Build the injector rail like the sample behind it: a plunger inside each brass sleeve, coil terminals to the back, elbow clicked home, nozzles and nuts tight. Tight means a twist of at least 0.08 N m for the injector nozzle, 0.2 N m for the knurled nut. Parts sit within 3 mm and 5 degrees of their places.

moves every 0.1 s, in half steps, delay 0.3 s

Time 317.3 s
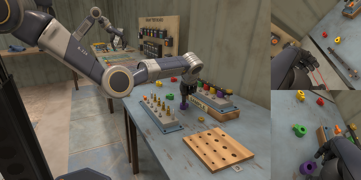C524 R553595424500600500527500596027t515518625i515576625m506543574r490541566l479539560e487544360 L470543514500600500401500484039t515480624i521425625m504426625r488425622l473423609e393546503

hold
hold
hold
Rt500506500i500495500
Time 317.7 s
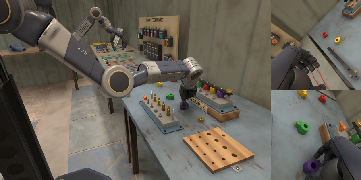C524 R553599424500600500527500596027t515518625i515576625m506543574r490541566l479539560e486544361 L470543514500600500401500484039t515480624i521425625m504426625r488425622l473423609e393546503

hold
Rt500506500
Rt500505500i500495500
Rt500505500
Ri500495500
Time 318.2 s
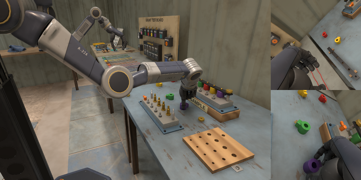C524 R553599424500600500527500596020t515523625i515572625m506543574r490541566l479539560e486544361 L470543514500600500401500484039t515480624i521425625m504426625r488425622l473423609e393546503

Rt500503499
Rt500510497i501490497m500500498r500500498l500500498
Rt501516495i502484495m500500497r500500497l501500497
Rt501517495i502484495m500500497
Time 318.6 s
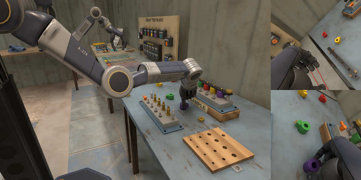C524 R553599424500600500527500596016t515526625i515570626m506543574r490541566l479539560e486544361 L470543514500600500401500484039t515480624i521425625m504426625r488425622l473423609e393546503

R507498500t501517495i502484495m500500497r500500497l501501497
R507484500i503484496m500500497r500500497
R502458497499502502500m500500497l500500498
R494428488m500500497r500500497l500500498
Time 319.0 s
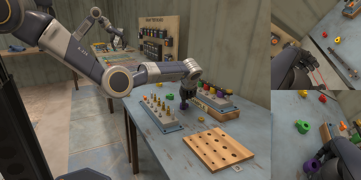C524 R553599424500600500527500596014t515527624i515568625m507544571r490541563l479539557e486544360 L470543514500600500401500484039t515480624i521425625m504426625r488425622l473423609e393546503

R475416469502504501500
R450424443502508501500t501516496i502483495m500500497r500501497l500501498e450548436
R430448423499510502500
R421474415499510502500m500500497r500501498l500501498
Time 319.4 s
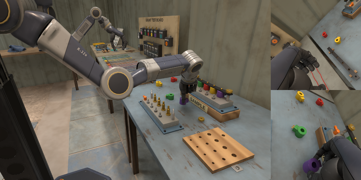C524 R552586422500600500528500596014t515528624i516568625m507544568r490541560l479540554e485546356 L470543514500600500401500484039t515480624i521425625m504426625r488425622l473423609e393546503

R433492426500508503500
R455500450500506503500
R477504473499504502500m500501499r499501499l500501499
R494506491
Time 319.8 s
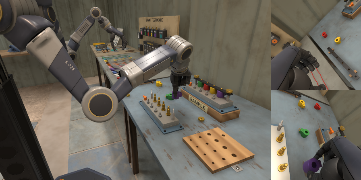C524 R536576406501600500536500593014t515527624i515568625m507544565r490542557l478541552e470557345 L470543513500600500401500484039t515480624i521425625m504426625r488425622l473423609e393546503

R502506497
hold
hold
R504514498500494500500
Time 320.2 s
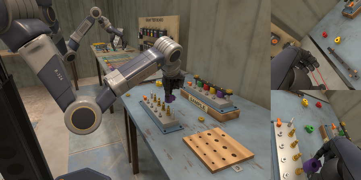C524 R531575401500600500538500592014t515527624i515568625m507545563r490542556l478542551e467559344 L470543514500600500401500484039t515480624i521425625m504426625r488425622l473423609e393546503

R504524498500490500500
R506528499
R506528499500496500500
R503524500
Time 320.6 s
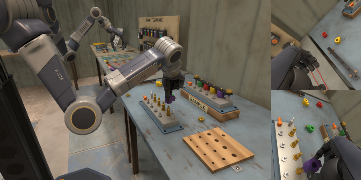C524 R531577400500600500535500594014t515527624i515568625m507545563r490542556l478542551e466559344 L470543514500600500401500484039t515480624i521425625m504426625r488425622l473423609e393546503

R503520500
R504516498
R506514499
R504514501
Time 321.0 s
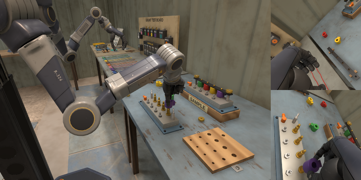C524 R531582400500600500533500594014t515527624i515568625m507545563r490542556l478542551e465560344 L470543514500600500401500484039t515480624i521425625m504426625r488425622l473423609e393546503

R503514500
R503510500
hold
hold
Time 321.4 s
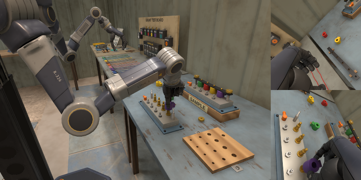C524 R531584400500600500533500594014t515527624i515568625m507545563r490542556l478542551e464560344 L470543514500600500401500484039t515480624i521425625m504426625r488425622l473423609e393546503

R504514501
R504522501
R504524501
R504522501502500501500
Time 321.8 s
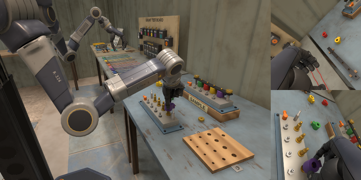C524 R531585400500600500533500594014t515527624i515568625m507545563r490542556l478542551e464560344 L470543514500600500401500484039t515480624i521425625m504426625r488425622l473423609e393546503

R503520500
R503514500
R504510498
hold
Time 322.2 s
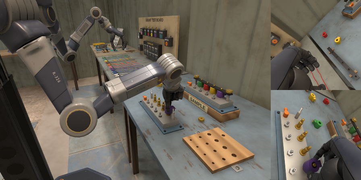C524 R531589401500600500533500594014t515527624i515568625m507545563r490542556l478542551e462561345 L470543514500600500401500484039t515480624i521425625m504426625r488425622l473423609e393546503

hold
R504504501
hold
Lt500504501i499496502m500504498r500501500
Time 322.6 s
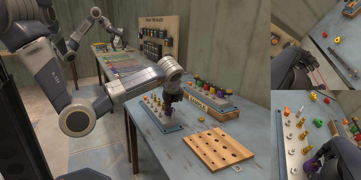C524 R531590400500600500533500594014t515527624i515568625m507545563r490542556l478542551e462561345 L470543514500600500401500484039t515480624i521425625m504426625r488425622l473423609e393546503

Lt500513501i498485502m500517488r500514494l501507499
Rt502516495r500501499 Lt500524500i496476500m501529468r501530477l504523491
Lt500527498i495475497m502525458r502533457l507538470
Lt500521497i496483496m502513463r504520454l504530457
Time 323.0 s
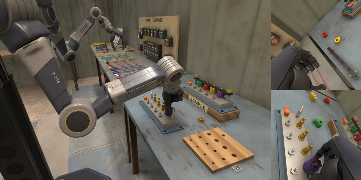C524 R531590400500600500533500594014t515527624i515568625m507545563r490542556l478542551e462561345 L470543514500600500401500484042t514482625i520423626m504428624r488426622l473423609e393546503

Lt501511498i498492498r502506468l504514461
Lr500501489l501502481
Lm500500497r500500495l501500494
Lm500500499l501499497
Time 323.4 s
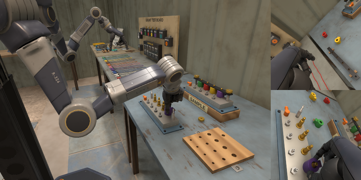C524 R531590400500600500533500594014t516528624i515568625m507545563r490543556l478542551e462561345 L470543514500600500401500484069t514510623i515396624m506456579r490460575l478462574e393546503

Rt501512497i502487497 L506500499t500496501i500504501l500499497
Rt500504499i500496499 L520494497t500488502i500511502
Rt500499500i500501500 L539490491t500488501i500511501
Rt500498500i500502500 L572508483500504500500t500487500i500514500
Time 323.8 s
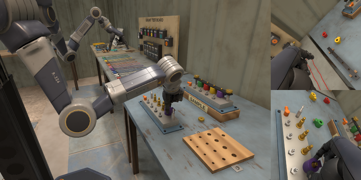C524 R531590400500600500533500594014t516528624i515568625m507545563r490543556l478542551e462561345 L470543514500600500401500484072t515512623i515395624m506456574r490460567l479461561e394546503

Rt500497500i500503500 L603532479500506500500t500490500i500511500
Rt500497500 L623552474500506500500t500488500i500512500
R506502499 L633560471498506499500t500486500i500512500e555494496
R504490498t500497500m500499504r500498504l501498502 L636564471498506499500t500487499i500511499m500500499r500500499l500500499
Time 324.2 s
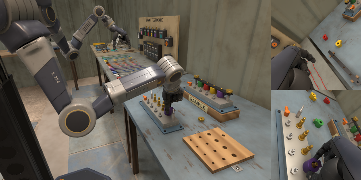C524 R531590400500600500533500594017t516525624i515571625m507545563r490543556l478542551e462561345 L481543511500600500401500486050t516498624i515410625m506456574r490460566l479461560e403543506

R504474495500502500500t499498500m500500506r500499504l500499503 L636564471501506498500t500499500i500502500m499500500r499500500l501500500
R502446477500510500500t499498500m500500506r500498507l501498506 L627566472501506498500t500498500i500502500m499500500
R501422451499520502500m500500506l500499503 L615566476501506498500t500489498i501513498m500500499r500500499l500500499
R500406416499532502500m500499505r500500504l501498504 L585564483t502472493i503529492m501500497r500500497l500500497
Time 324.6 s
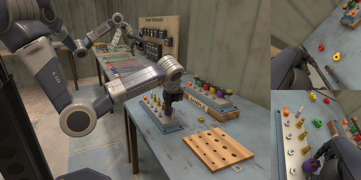C524 R531588400500600500533500594021t516522624i515572625m507544565r490542557l478541552e463560344 L509556505499600499401499490028t515483624i515424625m506456574r490460566l479461559e420540504

R499400387500544500500i500501500r500500502l501499503 L554566488502502497500t500497500i500503500m501500500r500499500l499500500
R496396370500552500500m500500502r500500502 L528566496t499509502i498488503r500500501l500500501e488520489
R497398366499554502500r500500502 L512566501500502497500i498481504e478522493
R498410372500550503500r500500502l500500501e519482457 L503566502i499491501r500500501
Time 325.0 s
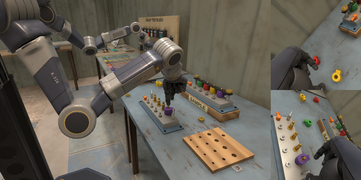C524 R531570387500600500550500586022t515521624i515572625m507543573r490541563l478539557e462560341 L529569501499600500400499493003t516467621i517442621m506456572r490460564l479461558e432538499

R500424386500546503500r500499501 L504566501500500500500
R502450417499534502500 L506552502
R504476448499520502500 L506536502
R503494475499510502500 L504522501
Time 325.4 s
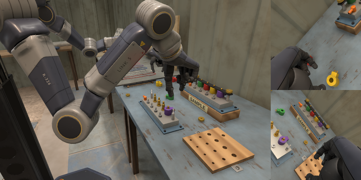C524 R529548359500600501579499561023t515521624i515573625m507544574r490541566l479539559e467557333 L531582500500600500400500494026t515481625i515425625m507456574r490460566l478461559e431541497

hold
hold
hold
hold
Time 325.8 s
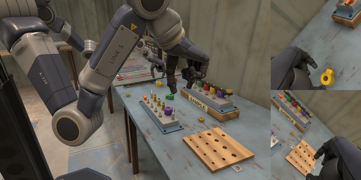C524 R529543349500600500587500549023t515521624i515573625m507544574r490540566l479539559e468555331 L531589500500600500400500494027t515482625i515424625m507456574r490460566l478461559e431542496

R503502500
L505506504
hold
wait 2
L507514500
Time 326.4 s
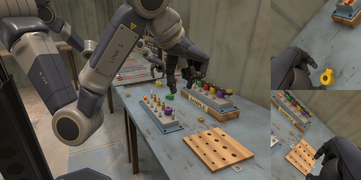C524 R529543349500600500587500549023t515521624i515573625m507544574r490540566l479539559e468555331 L531589500500600500400500494027t515482625i515424625m507456574r490460566l478461559e431542496

L509526502
L509532502
L506534502
L504534501
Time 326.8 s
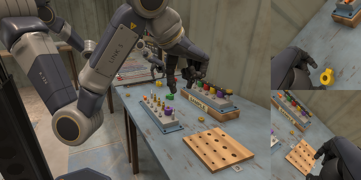C524 R529543349500600500587500549023t515521624i515573625m507544574r490540566l479539559e468555331 L532591500500600500400500494027t515482625i515424625m507456574r490460566l478461559e432542495

L504530501
L506524502
L506520502
hold
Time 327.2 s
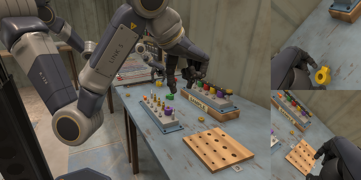C524 R529543349500600500587500549023t515521624i515573625m507544574r490540566l479539559e468555331 L532597500500600500400500494027t515482625i515424625m507456574r490460566l478461559e432543494

hold
L505506504
hold
Lt500494500i500504500
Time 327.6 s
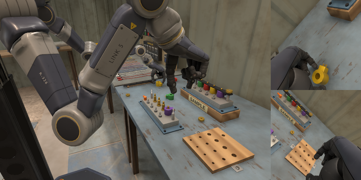C524 R529543349500600500587500549023t515521624i515573625m507544574r490540566l479539559e468555331 L532599500500600500400500494027t515482625i515424625m507456574r490460566l478461559e432544493

Li500505500
Lt500494500i500505500
Lt500495500i500505500
Lt500495500i500505500
Lt500495500i500505500
Lt501497499i501503499
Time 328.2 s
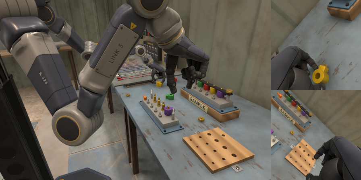C524 R529543349500600500587500549023t515521624i515573625m507544574r490540566l479539559e468555331 L532599500500600500400500494019t515476625i515429625m507456574r490460566l478461559e432544493

Lt501490497i501510497m500500498r500500498l501500498
Lt502484495i502516495m500500497r500500497
Lt502483495i502516495l501500497
L504502501i502516496m500500497r500500497
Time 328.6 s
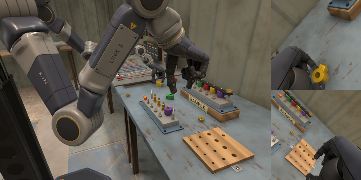C524 R529543349500600500587500549023t515521624i515573625m507544574r490540566l479539559e468555331 L532599500500600500400500494016t515474625i515431625m507456574r490460566l478461559e432544493

L504492501m500500497r500500497l501500497
L504476501m500500497
L505446494500496500500t501484496m500500497r500500497l500500498
L503424480500492500500m500500497l500500498e480498517
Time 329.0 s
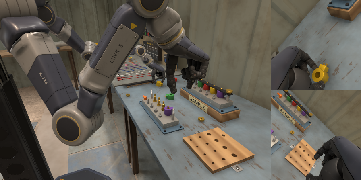C524 R529543349500600500587500549023t515521624i515573625m507544574r490540566l479539559e468555331 L532598500500600500400500494013t515473624i515432625m507456570r490460563l479461556e432544493

L501418448499482502500e486502509
L499430417499470502500m500500497r500499497l500499498e496510492
L499454387502460501500
L499478370502454501500
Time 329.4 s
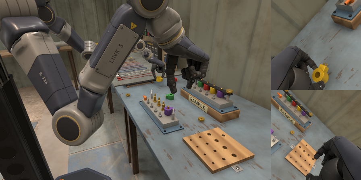C524 R529543349500600500587500549023t515521624i515573625m507544574r490540566l479539559e468555331 L532585497500600500401500489014t515473624i515432625m507456566r490460560l479461554e431542495

L498496362499450502500m500499498r500499499l500499499
R504504501 L498502362499450502500e546504434
L498502364500450500500e556494427
L497504366500450500500r499499499l500499499e560486415
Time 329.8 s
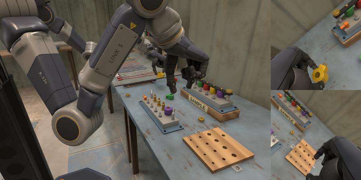C524 R529543349500600500587500549023t515521624i515573625m507544574r490540566l479539559e468555331 L530575471500600500408500460014t515473624i515432625m507456564r490459557l479460552e438545485

L495504365499450502500e559478400
L497502366499450502500e554470386
L498504372500454500500e545464382
L499504387500460500500
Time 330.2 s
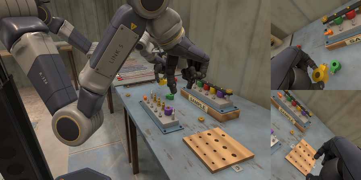C524 R529543349500600500587500549023t515521624i515573625m507544574r490540566l479539559e468555331 L529575442500600500430500429014t515473624i515432625m507455563r490458556l478458551e452541466

L499502417500470500500
L500502450500482500500
L503504480
L504504495497498500500
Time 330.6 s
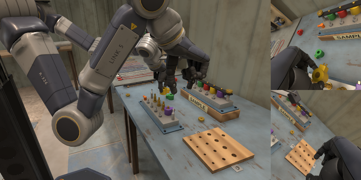C524 R529543348500600500587500549023t515521624i515573625m507544574r490540566l479539559e468555331 L528575416500600500456500410014t515473624i515432625m507455563r490458556l478458551e460532442

hold
hold
L506512499500496500500
L507522498500490500500
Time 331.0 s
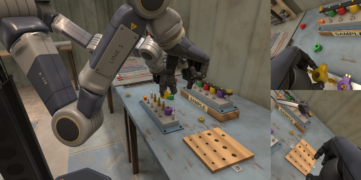C524 R529543349500600500587500549023t515521624i515573625m507544574r490540566l479539559e468555331 L527575411500600500462500408014t515473624i515432625m507455563r490458556l478458551e461530439

L506526499
L504526501
L504526501
L506520499500500500500
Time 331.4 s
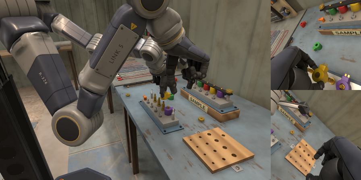C524 R529543348500600500587500549023t515521624i515573625m507544574r490540566l479539559e468555331 L527578411500600500466500406014t515473624i515432625m507455563r490458556l478458551e461529437

L504516501
L504514501
L506514499
L506514499
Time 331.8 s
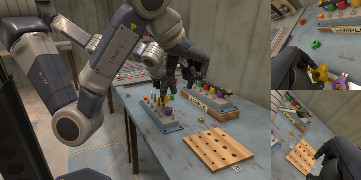C524 R529543349500600500587500549023t515521624i515573625m507544574r490540566l479539559e468555331 L527582411500600500466500406014t515473624i515432625m507455563r490458556l478458551e460530436

L504512501
hold
hold
hold
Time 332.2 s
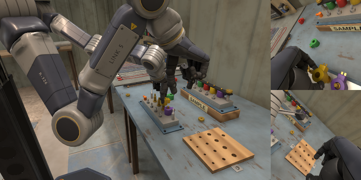C524 R529543348500600500587500549023t515521624i515573625m507544574r490540566l479539559e468555331 L527584411500600500466500406014t515473624i515432625m507455563r490458556l478458551e460531435

L506512499
L506522499500498500500
L506524499
L506522499
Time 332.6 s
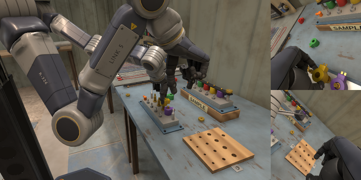C524 R529543349500600500587500549023t515521624i515573625m507544574r490540566l479539559e468555331 L527585411500600500466500406014t515473624i515432625m507455563r490458556l478458551e460531435

L506520499
L506516499
L506510499
hold
